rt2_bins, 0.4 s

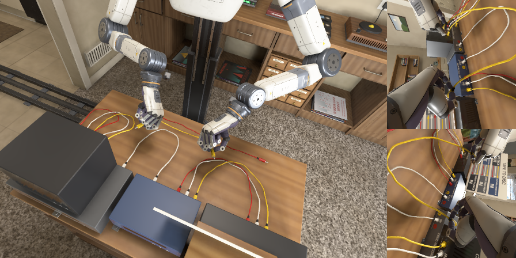R 502 -66 959, 53 -42 -74, 47 87 -16, 1, tips 16 35 106, 20 56 109, 6 45 62, -10 43 56, -22 42 51. L 522 194 962, 62 21 -76, -38 92 -6, 2, tips 18 -35 106, 18 -57 108, 6 -45 62, -10 -43 56, -22 -42 51. Camera 916 187 1572, -60 -10 -79, -30 95 10

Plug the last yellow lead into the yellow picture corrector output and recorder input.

0 152 129 104 127 141 170 254 128 128 128 128 128 128 128 128 128 128 128 128 128 128 128 147 73 101 120 136 80 255 128 126 127 128 130 127 128 128 128 128 128 128 128 128 128
